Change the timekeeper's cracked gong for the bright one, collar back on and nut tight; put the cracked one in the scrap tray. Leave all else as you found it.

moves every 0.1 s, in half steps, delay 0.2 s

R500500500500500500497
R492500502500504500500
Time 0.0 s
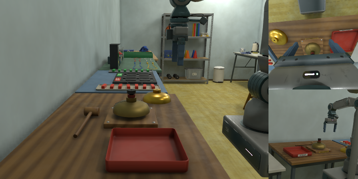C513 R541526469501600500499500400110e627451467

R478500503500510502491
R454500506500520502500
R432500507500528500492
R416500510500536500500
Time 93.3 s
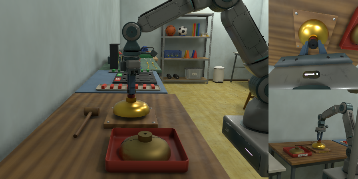C513 R498556475500600501510501401032e580465474

R502500498497612503500
R500500498497612503500
R500500498497610503500
R500500498497610503500
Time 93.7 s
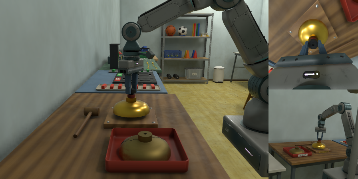C513 R498556475500600501437501423032e579465470

R500500498497612503500
R500500498497612503500
R500500498497610503500
R500500498497610505500
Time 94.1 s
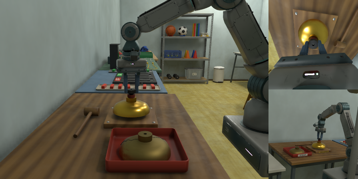C513 R498556475501600501400501490032e579465465

R500500498499610504500
R500500498499612504500
R500500498499612504500
R500500498499604504500
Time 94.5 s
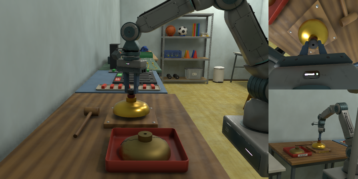C513 R498556475501600500422501563032e578465461

R498500498499566504500
R498500498501526504500
hold
hold
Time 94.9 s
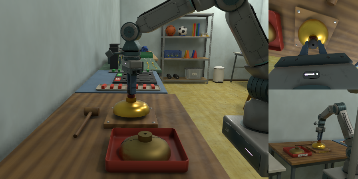C513 R498556475501600500471500596032e578466457

R498500498501500504513
hold
R500500500
hold
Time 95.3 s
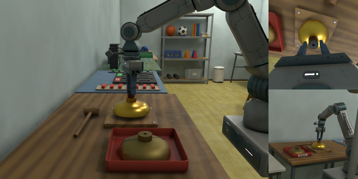C513 R498556474500600500472500596045e578466457

R500500502500492500500
R500500500500456500500
R500500500500416500500
R500498500502394500500
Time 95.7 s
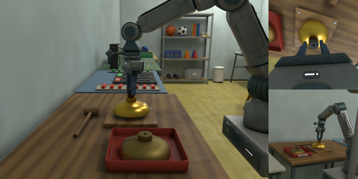C513 R498556474500600500467500594045e578466457

R500498502502390500500
R500500500500388500500
R500500500500388500500
R500500500502390500500
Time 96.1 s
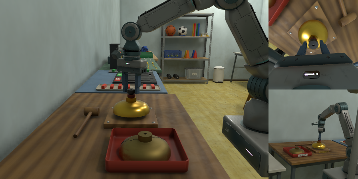C513 R498556474500600500412500548045e579465461

R500500500502390500500
R500500500500390500500
R500500500500390500500
R500500500500388500500e502498528
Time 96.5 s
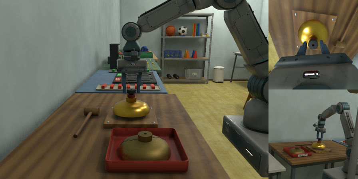C513 R498556474500600500404500472045e579465465

R500500500502388500500
R500500502502390500500
R500500500502390500500
R500500500500390500500
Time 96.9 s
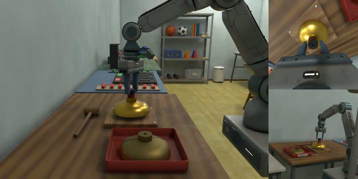C513 R498556475500600500452500412045e580464470

R500500500500390500500
R500500500500390500500
R500500500502388500500
R500500500502388500500
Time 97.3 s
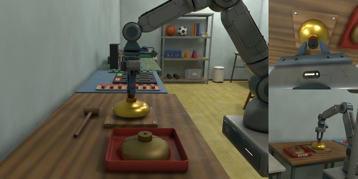C513 R498556474500600500528500404045e580465474

R500500500502388500500
R500500500500390500500
R500500502500390500500
R500500502500390500500
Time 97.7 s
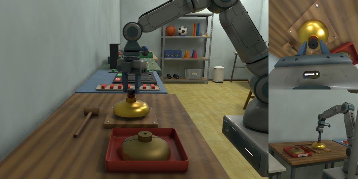C513 R498556474500600500588500453045e580465479

R502500500502396502500
R500500500500432502500
hold
hold
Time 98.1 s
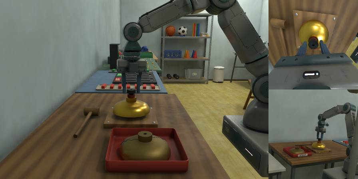C513 R498556474500600500597500524045e580466483

R500500498500500500460
R500500498500500500460
R500500500500500500466
hold
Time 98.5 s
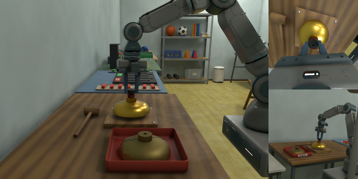C513 R498556474500600500596501529033e580466484

R500500500500508500500
R500500500500544500500
R500500500500584500500
R500500500500606500500
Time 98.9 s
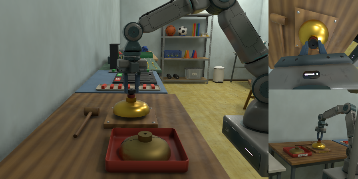C513 R498556474500600500597501525032e580466484

R500500500498610500500
R500500500498610500500
R500500500498612500500
R500500500496612501500
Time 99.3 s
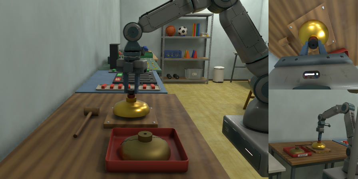C513 R498556475500600501589501454032e580465479

R500500500496612501500
R500500498496610501500
R500500498496610501500
R500500498497610503500
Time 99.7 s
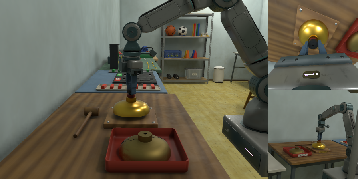C513 R498556475500600501529501404032e580465475

R500500498497612503500
R500500498497612503500
R500500498497612503500
R500500498497610503500
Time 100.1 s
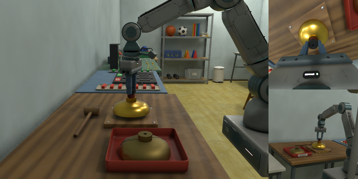C513 R498556475501600501453501412032e579465470

R500500498497610503500
R500500498497610503500
R500500498497612505500e504498489
R500500498497612505500
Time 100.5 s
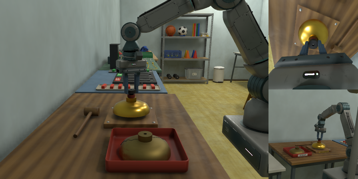C513 R498556475501600501405502470032e579465466

R500500498499610504500
R500500498499610504500
R500500498499612504500
R500500498499612504500
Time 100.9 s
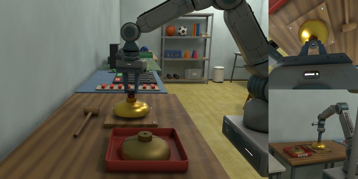C513 R498556475502600500411501546032e578465463

R500500498499604504500
R500500498501566504500
R500500498501526504500
hold
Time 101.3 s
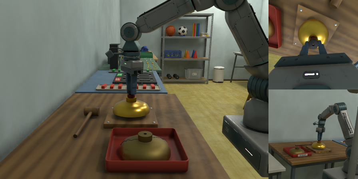C513 R498556475501600500467501594032e578466458

hold
R500500498500500502513
hold
hold
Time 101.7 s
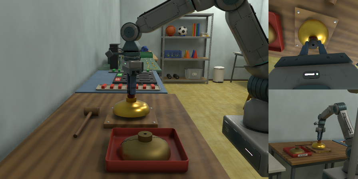C513 R498556475501600500471501596032e578466458

hold
R498500502500492502500
R500500502500456502500
R500498502502416500500
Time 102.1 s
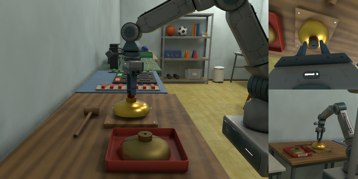C513 R498556474500600500471500596045e578466457

R500498500502394500500
R500500500500388500500
R500500500500388500500
R500500502500390500500
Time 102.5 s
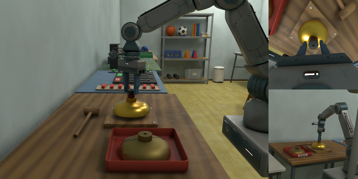C513 R498556474500600500423500564045e579465460

R500500500502390500500
R500500500502390500500
R500500500500388500500
R500500500500388500500
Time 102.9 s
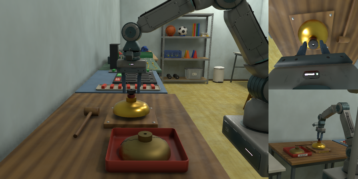C513 R498556474500600500400500491045e579465465

R500500500500390502500
R500500500502390502500
R500500500502390500500
R500500500502390500500
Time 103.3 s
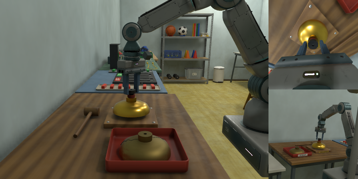C513 R498556474499600500436499423045e580464469

R500500500502390500500
R500498500502388500500
R500500500502388500500
R500500502500390500500
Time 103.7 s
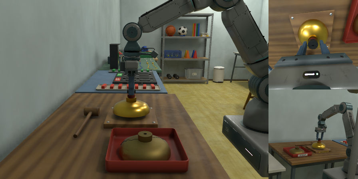C513 R498556474500600500509501400045e580464473

R500500502500390500500
R500500500502390500500
R500500498502388500500
R500500500502388500500
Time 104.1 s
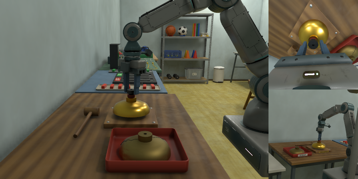C513 R498556475500600500577500436045e580465477

R500500502500390500500e499506531
R500500500500398500500
R500500500500434500500
R500500500500472500500
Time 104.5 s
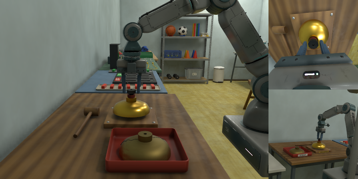C513 R498556474500600500600500509045e580466482

hold
R500500500500500500460
R500500500500502500460
R500500500500500502467
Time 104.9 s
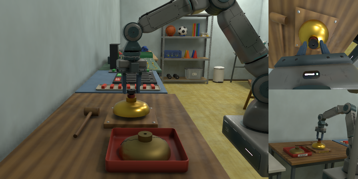C513 R498556475500600500596500529044e580466485

hold
R500500500500508500500
R500500500500544500500
R500500500500584500500
R500500498500604500500
